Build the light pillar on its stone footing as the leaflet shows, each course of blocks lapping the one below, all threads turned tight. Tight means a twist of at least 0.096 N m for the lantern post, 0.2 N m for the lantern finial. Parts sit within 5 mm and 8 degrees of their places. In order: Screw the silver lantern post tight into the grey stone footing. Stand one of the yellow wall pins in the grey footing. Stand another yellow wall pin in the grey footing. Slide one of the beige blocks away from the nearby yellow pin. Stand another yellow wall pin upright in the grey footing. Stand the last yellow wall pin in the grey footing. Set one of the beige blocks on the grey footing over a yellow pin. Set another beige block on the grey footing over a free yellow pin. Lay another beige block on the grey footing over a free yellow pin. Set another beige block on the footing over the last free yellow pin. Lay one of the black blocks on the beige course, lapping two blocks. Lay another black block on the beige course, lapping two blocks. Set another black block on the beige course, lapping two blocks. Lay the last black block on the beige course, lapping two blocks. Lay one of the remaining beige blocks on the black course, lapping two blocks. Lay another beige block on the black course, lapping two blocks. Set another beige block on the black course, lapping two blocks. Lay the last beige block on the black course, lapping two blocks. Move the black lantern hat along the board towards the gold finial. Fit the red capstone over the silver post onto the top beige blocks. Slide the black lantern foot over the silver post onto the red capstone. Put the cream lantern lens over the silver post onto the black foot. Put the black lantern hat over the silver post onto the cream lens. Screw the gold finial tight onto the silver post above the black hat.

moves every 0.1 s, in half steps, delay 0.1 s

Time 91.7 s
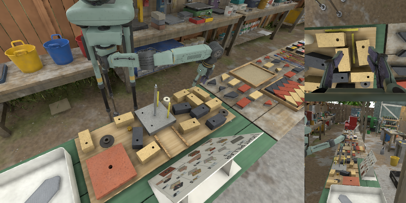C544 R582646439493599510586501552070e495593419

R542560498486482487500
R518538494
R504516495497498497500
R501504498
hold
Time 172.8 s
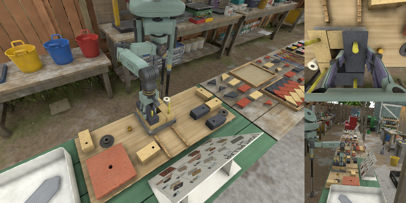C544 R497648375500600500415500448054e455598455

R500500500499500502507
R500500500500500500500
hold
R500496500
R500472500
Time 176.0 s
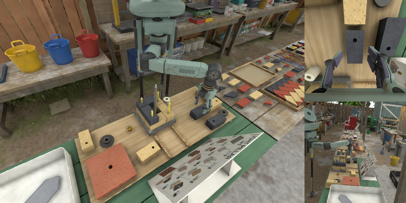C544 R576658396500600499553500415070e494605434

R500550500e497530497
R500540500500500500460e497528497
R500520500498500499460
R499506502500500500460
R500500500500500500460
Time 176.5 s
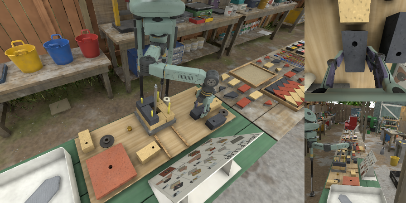C544 R576667396500600500552500415054e494610433

R501500498500500500460
R501500498500500500490
R500496500500500500490
R500472500500500500490
R499444497
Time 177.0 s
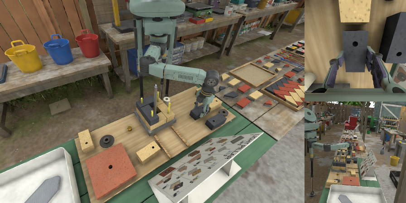C544 R576665396499600500552501415054e494609433

R492420494
R478410486
R452412469
R429418453
R417426445
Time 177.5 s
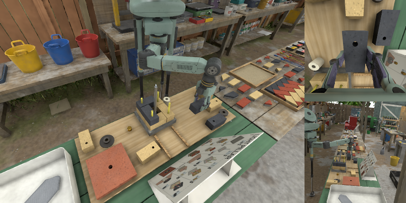C544 R567644390500600500552501415054e491599436

R412424441
R410428445
R408430450
R399434455
R395446466
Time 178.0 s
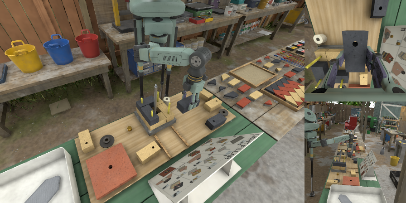C544 R545628377500600501552500415054e486593439

R389468490
R395492517
R420508529
R449514528
R475510518
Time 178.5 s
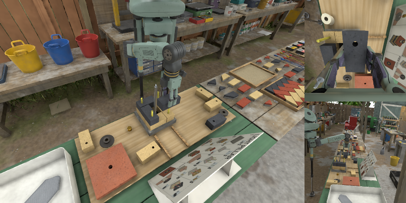C544 R519625378500600500552500415054e468592447

hold
hold
R502496501
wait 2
R500498500
R502500501
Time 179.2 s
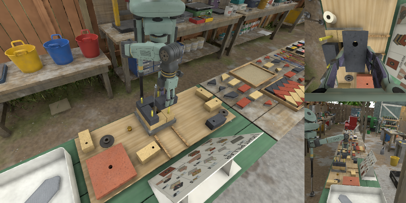C544 R518625379499600500552500415054e467592448

R502508501
R500516500499500497500
R498528499
R500540500e488510503
R502554501e489504506
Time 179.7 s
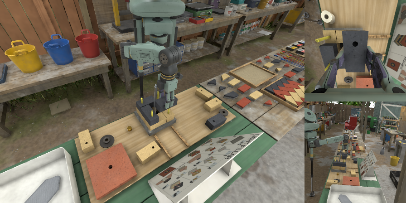C544 R518630379501600500552499415054e465594448

R499560502e488512503
R497556501e486522503
R497546501
R500532500
R499520502
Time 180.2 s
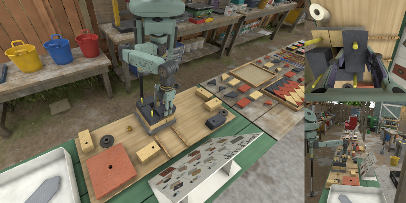C544 R518645379501600500552499415054e462599449

hold
R500500500
hold
hold
R500500500500500500510
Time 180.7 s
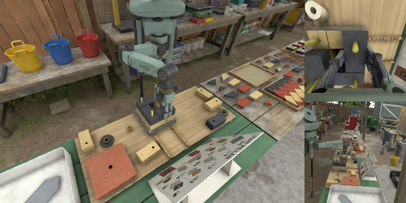C544 R518648379500600500552500415054e462600449

R500500500500500500507
hold
hold
R500496500
R499472502
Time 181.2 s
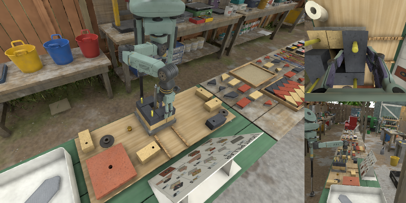C544 R518648379500600500552500415061e462600449

R504450502500506500509
R528448501500530500500
R552466500500556500500
R574488499500578500500
R583506498500592500500
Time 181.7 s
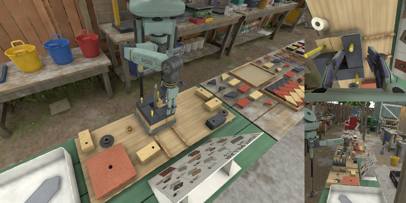C544 R523639379500600500533500406070e466595447

R585514499500596500500
R586514502500596500500
R586514502500596500500
R587514500501596498500
R587514500499596497500
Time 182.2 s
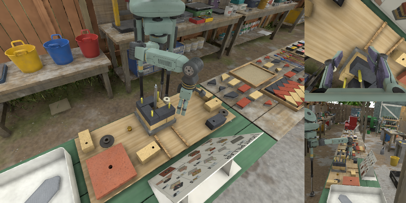C544 R548642379500600500443500418070e484591440

R585514499498598499500
R587514500500598500500
R587514500500596500500
R587514500500598500500
R585512499498598499500
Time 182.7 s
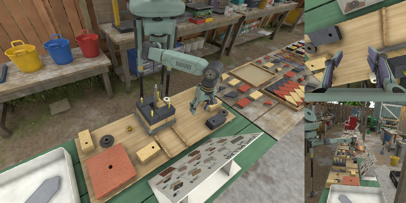C544 R568645379500600500402500482070e499590437

R585512499498596499500
R584514501498594499500
R584520501501594498500
R579526499501588498500
R559536499500568500500
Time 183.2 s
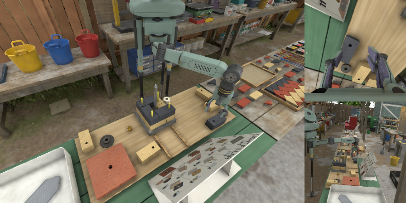C544 R593650379500600501429500570070e525593436

R539542501498544499500
R515530500498520499500
R504510500
hold
hold
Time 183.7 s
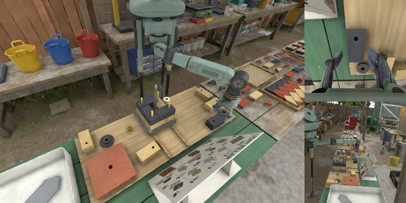C544 R600656379500600500451500587070e529596436

R500500500500500500500
hold
hold
R497524501
R496548505
R498554504
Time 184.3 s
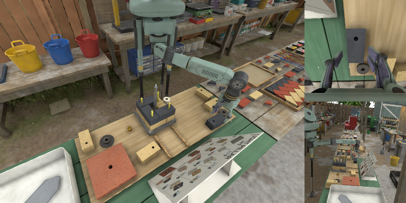C544 R600661379500600500451500587070e528598435

R500540500499500502460
R500522500499500502460
R502506501500500500460
R500500500500500500460
R500500500500500500460
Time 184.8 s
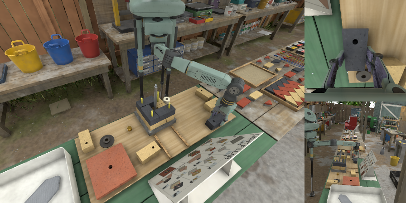C544 R600667379500600500451500587054e528600434

R500500500500500500490
R500500500500500500490
R500500500500500500490
R500494500
R500470500
R497440501500496500500
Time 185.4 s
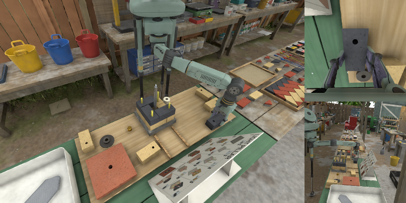C544 R600667379500600500451500587054e528600434

R488418503500478500500
R475414507500456500500
R459428509500430500500
R447446512500410500500
R442460514500402500500
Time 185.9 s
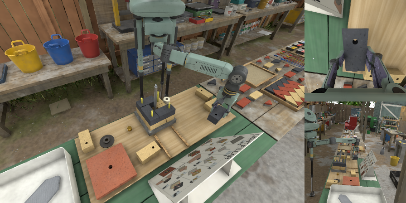C544 R595649380500600500427500568054e523592436

R444462515500402500500
R445464516502402501500
R444464515502400501500
R443464513500400500500
R442464514500400500500
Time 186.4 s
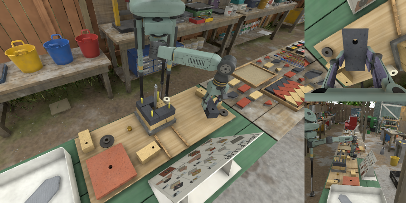C544 R580640384500600500401500485054e507588437

R444466515500402500500
R442468514500398500500
R442472514500398500500
R442474514500402500500
R442476514500402500500
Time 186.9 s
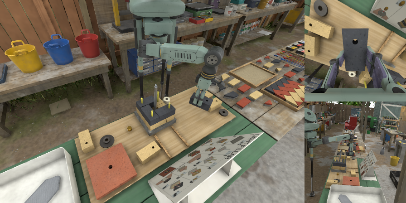C544 R564632388500600500452500412054e492587439

R439476516500400500500
R439478516499400502500
R439480516499402502500
R439484516502400501500
R437486517502400501500
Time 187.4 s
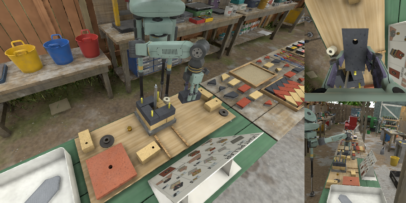C544 R547627392500600499549499413054e475591444

R437488517502402501500e452498527
R437488517500400500500e450494531
R437488517500400500500e453490534
R437490515502402501500e455492535
R435492514502404501500e456504531
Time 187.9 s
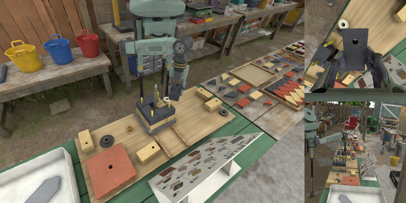C544 R530625397500600499599500486054e462590452

R438494513502406501500e459498535
R445500507502426501500e468496530
R457502504500446500500e474504521
R476504501500472500500
hold
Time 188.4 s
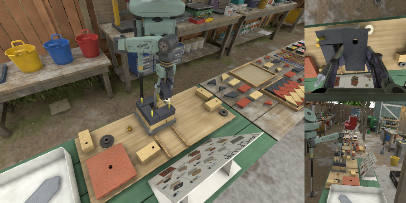C544 R516625399500600500586500551054e453592459

R500496500
hold
hold
hold
R501496503
R501498503502498501500
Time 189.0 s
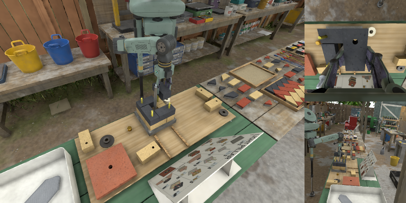C544 R515625399500600500586500552054e453592459

R501498503
hold
R499506502
R499516502
R500530500
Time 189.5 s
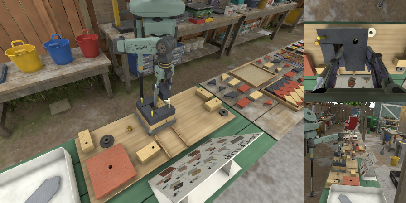C544 R515628399500600501585500552054e453593458

R500540500
R498554499
R498560499
R498556499
R500546500
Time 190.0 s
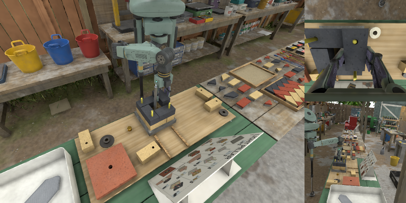C544 R515642399500600501585500552054e450600458

R500532500
R499520502
hold
R500498500
hold
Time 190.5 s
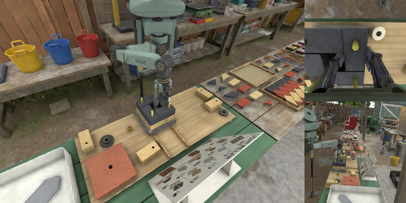C544 R515648399500600501585500552054e449603458

hold
R499500502499500502510
R499500502499500502507
R500498500500500500500
hold
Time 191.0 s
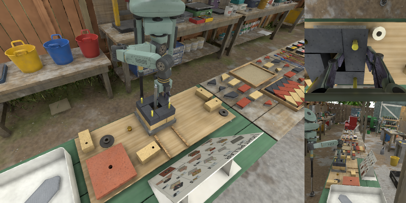C544 R515648399499600500585501552060e449603458

R500496500
R499474502
R505452504500500500509
R532452516
R561468530500498500500
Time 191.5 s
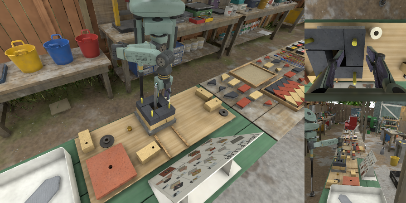C544 R518640400500600500585500552069e451599458

R587490545500496500500
R601508554500496500500
R609518557500496500500
R610520557500496500500
R610520557501496498500e564486462
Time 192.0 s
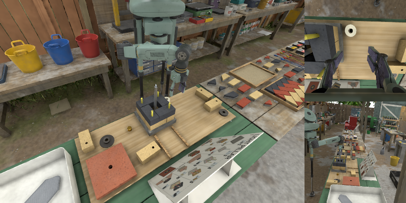C544 R541641412499600500583501555070e460597451

R609520557501494498500e568486463
R607518556e575494462
R610518557501496498500e584498461
R609520555501496498500
R607520556501494498500
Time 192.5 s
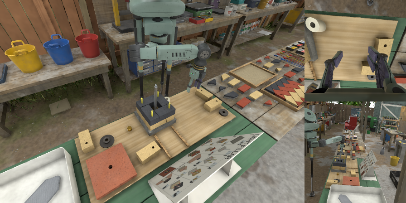C544 R570646428499600500581501558070e479594441

R605524555
R595528549501496498500
R567536532
R539542521
R516530509
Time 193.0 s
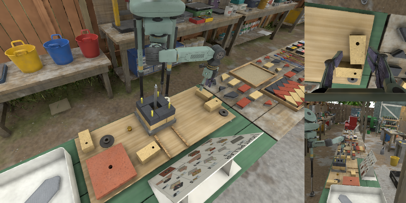C544 R593654440499600500579500561070e502595435

hold
hold
hold
hold
R498524499498498499500
